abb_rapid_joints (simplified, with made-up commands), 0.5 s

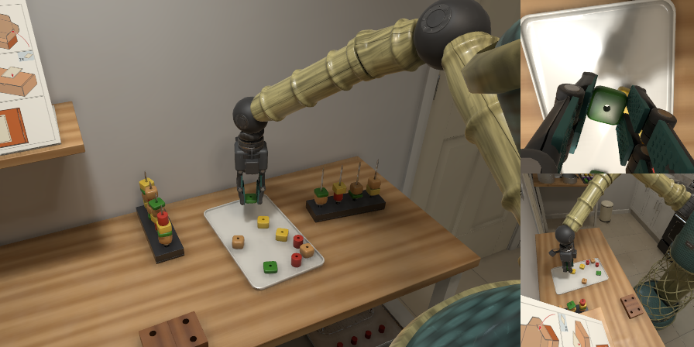R joints 119 20 29 80 -45 -53 54, 885 -215 100, 1 0 -100, -43 -90 -1, 32. Torso joints 681. Base. Camera 30 260 814, 72 -42 -55, -50 -86 1
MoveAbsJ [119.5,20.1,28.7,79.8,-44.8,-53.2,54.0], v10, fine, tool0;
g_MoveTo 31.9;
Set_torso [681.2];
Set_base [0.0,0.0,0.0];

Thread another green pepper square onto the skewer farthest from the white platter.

MoveAbsJ [127.0,29.5,27.0,83.4,-46.9,-58.8,44.2], v300, fine, tool0;
g_MoveTo 30.2;
Set_base [0.1,0.0,0.0];
